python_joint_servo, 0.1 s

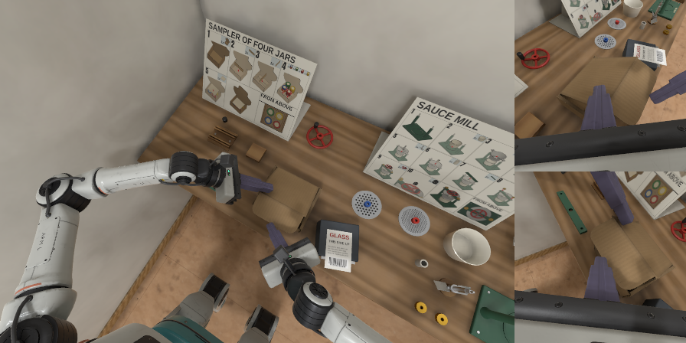R joints 101 38 -113 126 -126 39 51, 438 7 933, 38 55 -74, 82 -57 0, 0. L joints 67 50 -70 106 -95 48 3, 535 74 946, 35 -65 -67, -77 -61 19, 0. Torso joints 353. Base. Camera 382 -29 1624, 25 22 -94, 50 -86 -6
right.servo_j([1.761, 0.668, -1.970, 2.198, -2.194, 0.682, 0.892])
right.gripper.move(0.000)
left.servo_j([1.161, 0.877, -1.230, 1.853, -1.662, 0.840, 0.055])
left.gripper.move(0.000)
torso.move(0.353)
base.move(0.000, 0.000, 0.000)

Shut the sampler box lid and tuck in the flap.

right.servo_j([1.703, 0.660, -1.976, 2.158, -2.250, 0.664, 0.889])
left.servo_j([1.157, 0.878, -1.231, 1.854, -1.662, 0.839, 0.053])
